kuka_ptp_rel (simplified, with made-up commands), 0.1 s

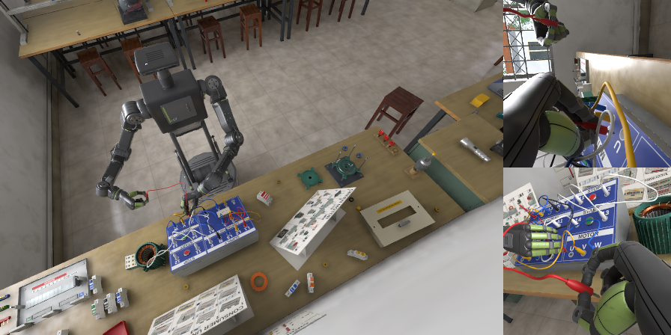R joints -6 36 28 101 98 -75 7, 405 -326 922, 2 88 -47, 100 0 5, 0, tips 20 35 106, 24 55 107, 6 45 63, -10 43 56, -22 42 51. L joints 51 3 -52 67 83 -48 -106, 559 -161 892, 60 -49 -63, 55 83 -13, 1, tips 12 -37 124, 21 -55 127, 4 -52 125, -13 -47 122, -28 -49 109. Torso joints 412. Base. Camera 1087 5 2018, -48 18 -86, 42 90 -4

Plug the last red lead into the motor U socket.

R: PTP_REL {A1 -0.17, A2 -0.25, A3 0.03, A4 -0.78, A5 0.06, A6 -0.09, A7 -1.07}
L: PTP_REL {A1 0.01, A2 -0.01, A3 0.05, A4 -0.13, A5 0.10, A6 -0.02, A7 -0.19}
L: GRIP(0.0)
